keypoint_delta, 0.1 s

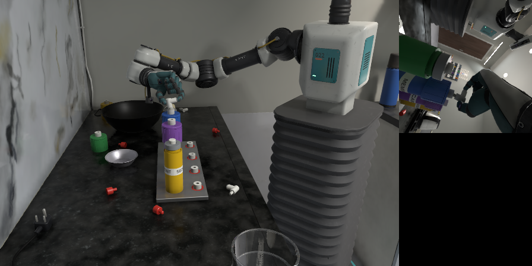R -86 288 994, 14 25 -96, 98 -15 10, 18, tips 16 24 124, 15 69 125, 7 45 63, -11 43 56, -22 42 51. Base. Camera 503, 0 37 93, 100 0 0

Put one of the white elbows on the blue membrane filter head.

R509502501507496502477507499t499507499i501490498m500500501r501500500l500500500 B500500500
